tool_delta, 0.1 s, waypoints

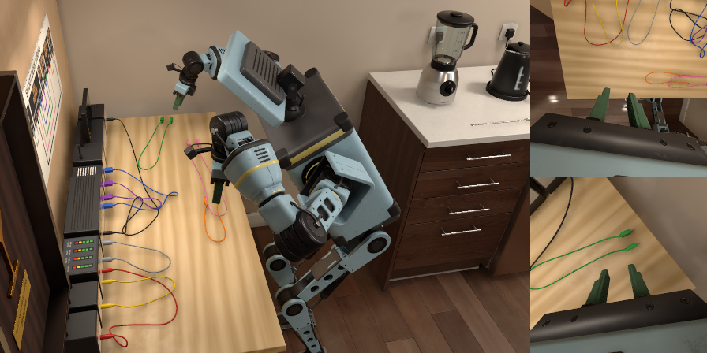R -310 1066 1922, -34 93 9, 25 0 97, 34. L -86 863 1084, -14 99 0, 0 0 100, 31. Base. Camera 1184, 3 59 80, 100 -5 0

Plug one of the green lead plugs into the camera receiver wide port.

R528512521480499551500 L501499500 B500500500
